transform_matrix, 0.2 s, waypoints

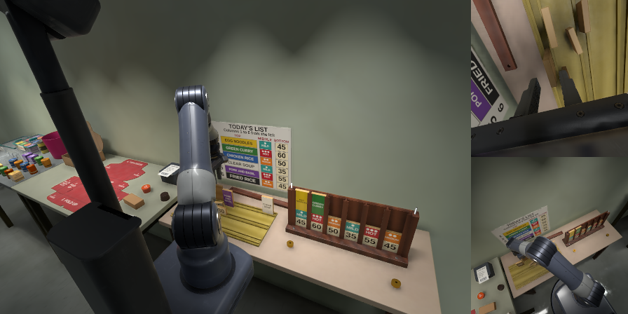R 506 262 129, 0 0 -100, -100 -1 0, 32. Base. Camera -293 -367 764, 75 48 -46, 49 -87 -11
matrix: 0.006 -1.000 0.003 0.506 -1.000 -0.006 -0.001 0.262 0.001 -0.003 -1.000 0.129; gripper: 0.032
base: 0.000 0.000 0.000

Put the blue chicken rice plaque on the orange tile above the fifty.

matrix: -0.003 -1.000 0.011 0.506 -1.000 0.003 -0.003 0.263 0.003 -0.011 -1.000 0.121; gripper: 0.022
